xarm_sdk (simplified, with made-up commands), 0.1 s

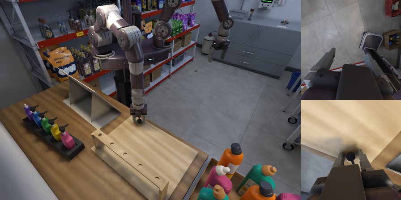R 340 -74 24, 0 0 -100, -36 -93 0, 46. L 239 500 294, 0 0 -100, 0 -100 0, 94. Base. Camera 1009 -269 762, -72 29 -64, 37 93 1
right.set_servo_cartesian([340.2, -74.5, 24.4, -179.8, 0.2, -21.3])
right.set_gripper_position(418)
left.set_servo_cartesian([239.3, 499.7, 294.4, 179.9, 0.1, 0.0])
left.set_gripper_position(850)
base.move(0.0, 0.0, 0.0)

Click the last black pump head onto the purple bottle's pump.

right.set_servo_cartesian([340.4, -74.3, 24.5, -179.8, 0.2, -21.3])
right.set_gripper_position(56)
base.move(-0.1, 0.0, 0.0)
